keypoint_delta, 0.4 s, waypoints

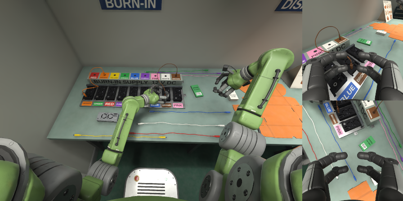R 354 499 426, -30 91 28, 43 -13 89, 20, tips 19 -18 131, 18 18 130, -18 18 131, -18 -18 130. L 76 583 467, 70 36 62, 65 4 -76, 22, tips 18 19 131, 18 -19 131, -18 -19 131, -18 18 130. Base. Camera 709, 0 82 57, 100 0 0

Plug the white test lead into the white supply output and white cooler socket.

R508547462532512466519515472t500500500i500500500m500500500r500500500 L484475477463585448482580450t500499500i500501500m500500500r500499500 B500500500
